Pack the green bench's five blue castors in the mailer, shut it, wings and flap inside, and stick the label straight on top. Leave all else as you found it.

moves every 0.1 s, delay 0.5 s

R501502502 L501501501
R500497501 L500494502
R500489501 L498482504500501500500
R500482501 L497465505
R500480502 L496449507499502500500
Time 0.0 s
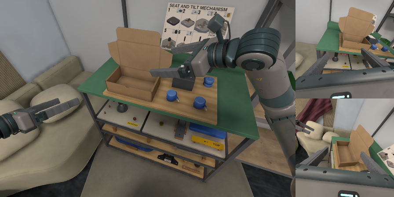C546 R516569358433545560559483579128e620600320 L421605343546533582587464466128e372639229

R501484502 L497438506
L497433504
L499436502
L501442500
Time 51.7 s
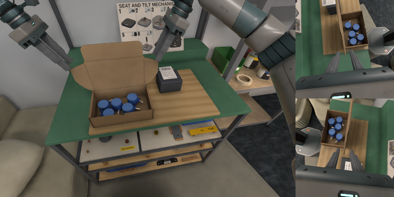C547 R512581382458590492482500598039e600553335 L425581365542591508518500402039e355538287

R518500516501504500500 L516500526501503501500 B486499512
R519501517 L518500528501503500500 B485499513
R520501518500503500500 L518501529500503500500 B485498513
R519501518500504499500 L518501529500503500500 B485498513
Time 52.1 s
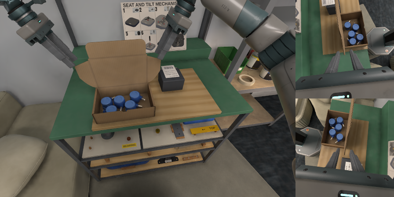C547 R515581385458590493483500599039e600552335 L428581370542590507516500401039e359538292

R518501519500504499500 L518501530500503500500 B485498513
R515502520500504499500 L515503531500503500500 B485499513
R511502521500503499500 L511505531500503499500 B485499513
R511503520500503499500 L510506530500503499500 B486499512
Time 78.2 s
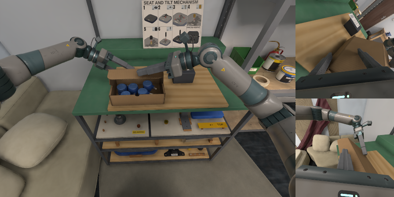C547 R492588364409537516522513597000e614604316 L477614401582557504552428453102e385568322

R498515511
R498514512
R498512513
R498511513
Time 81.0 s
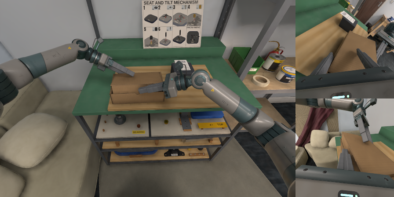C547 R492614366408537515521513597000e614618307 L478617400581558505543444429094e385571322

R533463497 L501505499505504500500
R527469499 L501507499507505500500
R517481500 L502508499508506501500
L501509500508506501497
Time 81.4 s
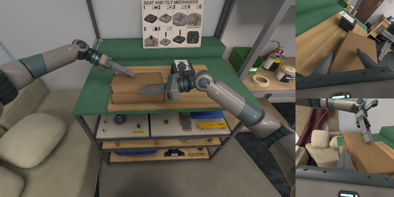C547 R494611360409538516522513597000e618616305 L478617400582557504542445428094e385572322

L502508500509506501500
L501508500509506501497
L501508499508506501500
L501508499507505501497
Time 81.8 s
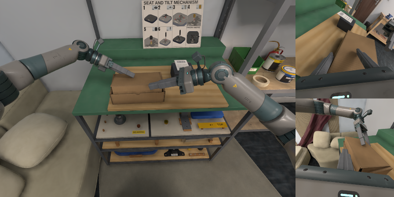C547 R505599358409538516522513597000e626609303 L479617399582557504539448424091e385573322

L501508500507505501500
L501507500506504501500
L501506500505504501500
L500505501504503501500
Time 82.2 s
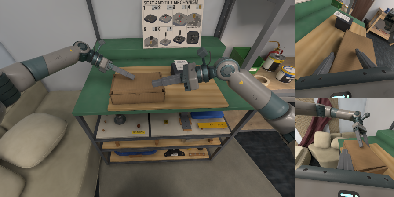C547 R507597358409538516522513597000e628607303 L480618399582557504534455417085e385574322

hold
hold
hold
hold
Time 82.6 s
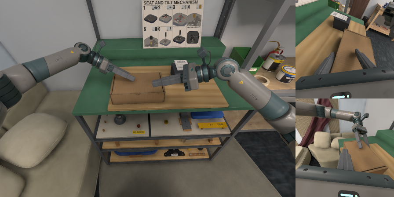C547 R507597358409538516522513597000e628607303 L480619398582557504530462413082e385575322

L498493501
L498479501
L499460502
L499449501e496463502
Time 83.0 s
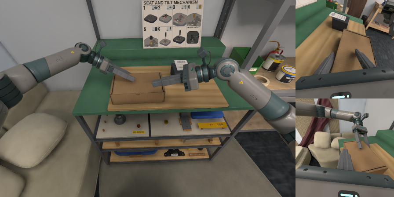C547 R507597358409538516522513597000e628607303 L481620398582557503528465411083e386576322

L499450501
L499458501
L499474501
hold
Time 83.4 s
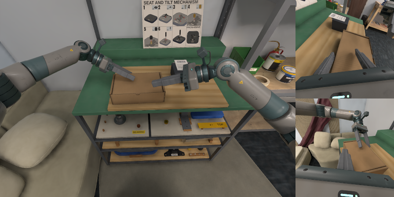C547 R507597358409538515522513597000e628607302 L481616398582557503528465411082e385574321

hold
hold
hold
hold
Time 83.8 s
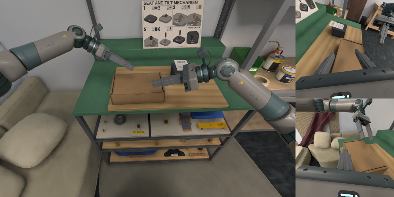C547 R507597358409538516522513597000e628607303 L481600398582558504528466410082e384565322

B503498500
B512494501
L499503503 B524488502
B536483502
B543479502
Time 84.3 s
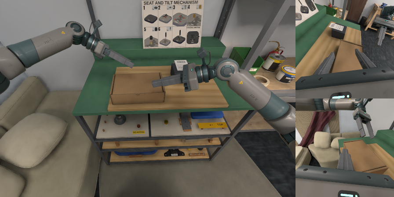C547 R507597358409538516522513597000e628607302 L481598398582557503528465410082e384563322

B547478502
B547479504
B540482503
B529485501
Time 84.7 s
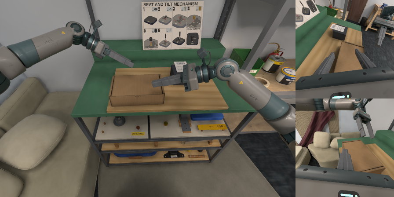C547 R507597359409538516522512597000e629608304 L481598399582557504528466410082e385564324

B517490500
hold
hold
hold
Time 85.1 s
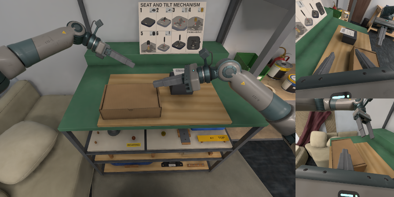C548 R509598356409538515522513597000e633607297 L483600397582557503528465411082e387562318

hold
hold
hold
hold
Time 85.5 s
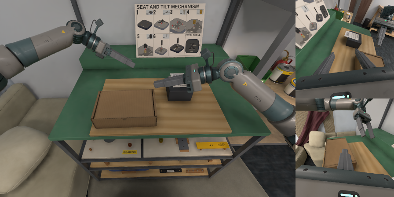C548 R509597355409538515522513597000e632607297 L483599395582558503528465411082e385562318

hold
hold
hold
R506502506496500501500 L497497487501499503500
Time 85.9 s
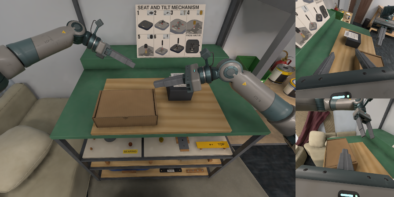C547 R510597356409538515522513597000e633607298 L483599396582557503528465411082e386562319

R514504512491501503500 L493494474502497505490
R523505521485501505500 L488488457503496509500
R529507526480502506510 L485485444504495511478
R532508531477502507507 L484483437504494513500
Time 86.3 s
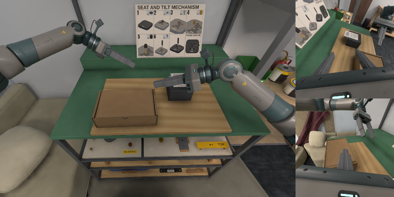C547 R510597356409538515522513597000e633607298 L483599396582557503528465411082e386562319

R534509533476502507500 L483483434504493514479
R535508534476502508505 L483483433504493514500e468453462
R535508535476502508508 L482483432504494514479e473455463
R535509534476503507500 L481483432504494514500e478457464
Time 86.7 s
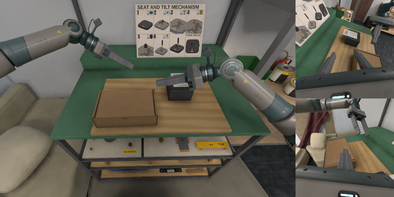C547 R513598359408537513522521595000e633608297 L482597390579561506532468411072e380558315

R535509535476503507505 L481482432504494514493e482460465
R535509534476503507500 L481482433504493515500
R534509534476502507504 L482483435504494514500
R534509534476502507500 L484486444503494513500
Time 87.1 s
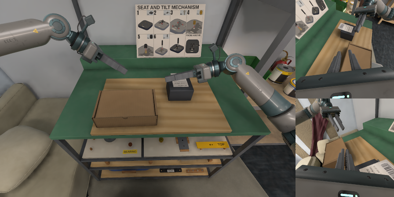C547 R524601370405532506521547586008e632608299 L477591370568572516543478412029e367545303

R533510534476502507504 L487489456502496510500
R532511533476503507500 L491493472501497506500
R531513532476503507503
R529515528476502507500
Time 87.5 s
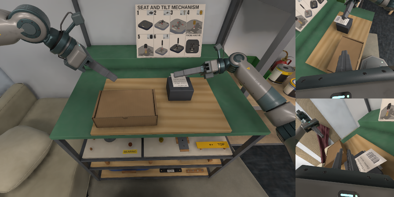C547 R535603381403524500518570569017e628607303 L471585348555580524552490415000e359532291

R525517523476502506500
R519521516476502506500
R513522509477502506500
R506521504480501505500
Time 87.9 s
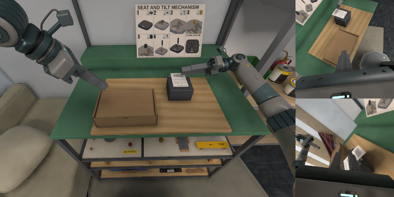C547 R546606393401515497512587547025e622605310 L466581333544585530557499418000e357524284

R501517500484501504500
R499510499490500502500
hold
R499502498498500500500
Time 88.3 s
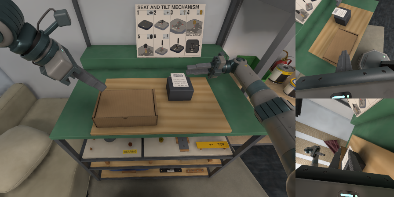C547 R555611401400506496505598521028e613600319 L466580332543585530558500418000e357524283

R499501498
hold
hold
hold
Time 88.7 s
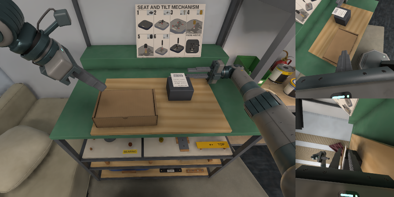C547 R557617402400500497500600502028e606599323 L466580332543585530558500418000e357524283

hold
L501500497
L502499496
hold
hold
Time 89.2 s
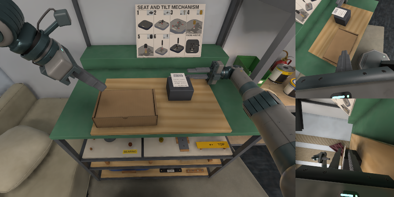C547 R557618403400500497500600500028e605599324 L466580332543585530558500418000e357524283

hold
hold
R493500498
R486500498
R479500498
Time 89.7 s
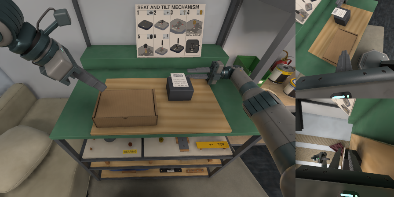C547 R557618403400500497500600500028e605599324 L466580331543585530558500418000e357524283

R477500498
R477500498
R480500498
R486499498
hold
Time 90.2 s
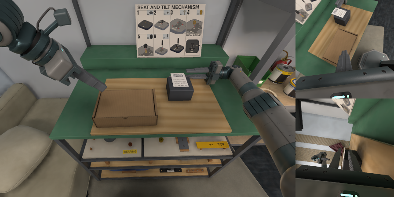C547 R554618402400500497500600500028e605600323 L466580331543585530558500418000e357523283

hold
hold
hold
R500500499500500500494
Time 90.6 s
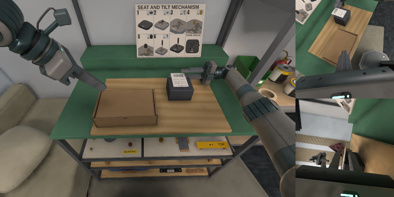C547 R547618402400500497500600500028e606603321 L466580331543585530558500418000e357523283

hold
hold
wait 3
R500500499500500500478
hold
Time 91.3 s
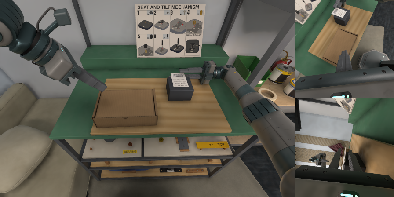C547 R546617402400500497500600500028e606604320 L466580331543585530558500418000e357523283

hold
hold
hold
hold
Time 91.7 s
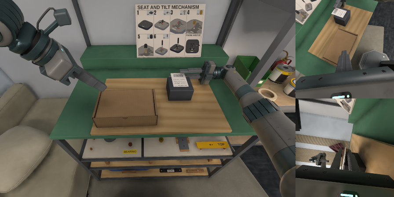C547 R546617402400500497500600500007e606604320 L466580331543585530558500418000e357523283

hold
R500491498
R500481496
R500472495
R500468494
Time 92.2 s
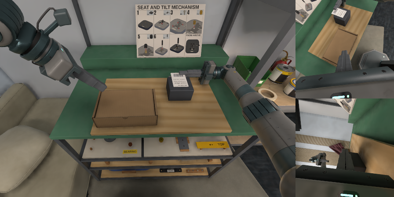C547 R546617402400500497500600500000e606604321 L466580331543585530558500418000e357523283

R500466494
R499466493
R490469489501500499500
R480474484501499497500
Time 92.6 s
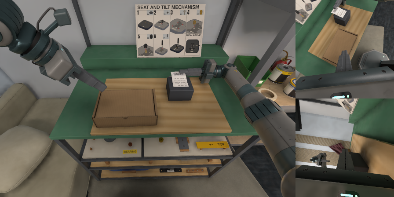C547 R546614402400500497500600500000e607604320 L466580331543585530558500418000e357523283

R465482475501499495500
R454490468500499494500
R446496463500500494500
R443499461500500494500
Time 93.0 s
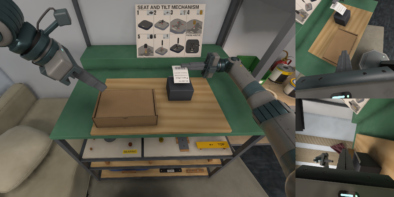C547 R546603400400501497501600500000e613603317 L466580331543585530558500418000e357523283

R442502460500500494500
R442503460501499494500
R447504463501499494500
R453503467500499495500
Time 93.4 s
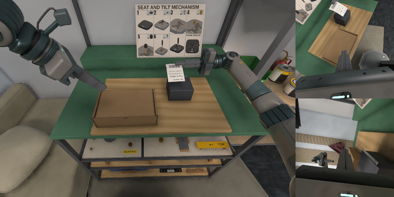C547 R534598393400506496506600500000e618604313 L466580331543585530558500418000e357523283

R463503474
R471502479500500497500
R477502484
R480502485501500498500
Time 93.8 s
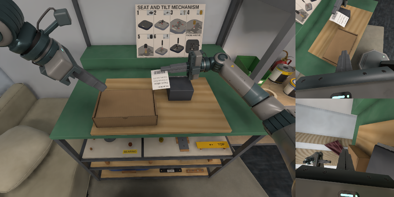C547 R516598381401514496513599501000e621607310 L466580331543585530558500418000e357524283

R481502486500500498500
R480502486500500498500
R478502484500499498500
R475502482500499497500
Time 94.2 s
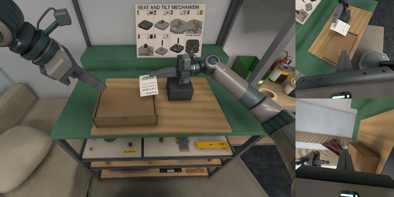C547 R504599373402518495518598501000e620607310 L466580331543585530558500418000e357523283

R471502479500499497500
R467502477501500496500
R467503477
R471502479500500497500
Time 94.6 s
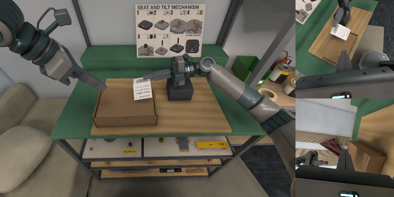C547 R497599368402520496520598501000e620607311 L466580331543585530558500418000e357524283

R480501485500500498500
hold
hold
hold
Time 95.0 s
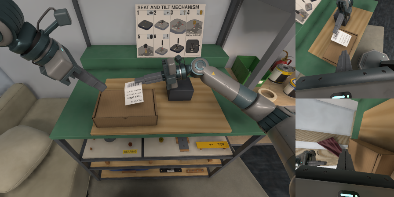C547 R487600362403524495524597501000e617606313 L466580331543585530558500418000e357523283

hold
hold
hold
R501500498
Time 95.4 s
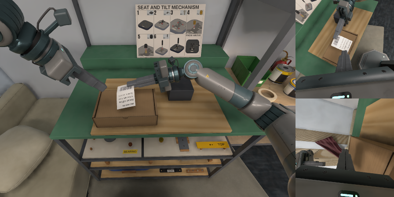C547 R481600358404526495526597501000e615604316 L466580331543585530558500418000e357523283

R502499498
hold
R501500498
hold
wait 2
